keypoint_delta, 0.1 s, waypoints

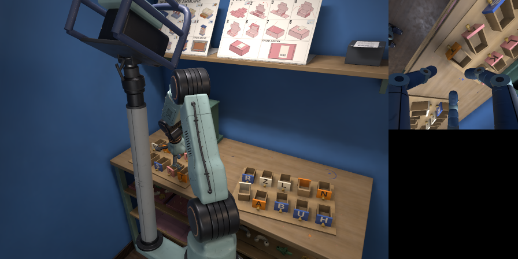R -100 712 1034, 12 95 28, 39 -30 87, 53, tips 0 -41 146, 27 16 144, -27 16 144. Base. Camera 871, -3 47 88, 100 6 0

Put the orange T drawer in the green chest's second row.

R481548515498506498537486512t500499500i511506502m489506502 B500500500
